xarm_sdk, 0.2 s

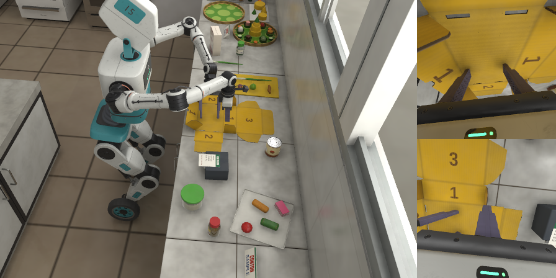R 563 -108 111, 7 0 -100, -5 -100 0, 0. L 470 0 19, 6 -58 -81, 100 9 0, 84. Base. Camera 478 -1505 1434, 0 69 -73, 100 6 5
right.set_servo_cartesian([563.5, -107.9, 110.9, -179.9, -3.9, -2.8])
right.set_gripper_position(0)
left.set_servo_cartesian([469.6, 0.4, 19.4, 179.8, 35.6, 95.1])
left.set_gripper_position(555)
base.move(0.0, 0.0, 0.0)

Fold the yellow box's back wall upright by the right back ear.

right.set_servo_cartesian([614.0, -110.9, 93.7, -180.1, -5.1, -2.9])
left.set_servo_cartesian([467.0, 0.6, 9.6, 179.9, 34.9, 94.7])
left.set_gripper_position(559)
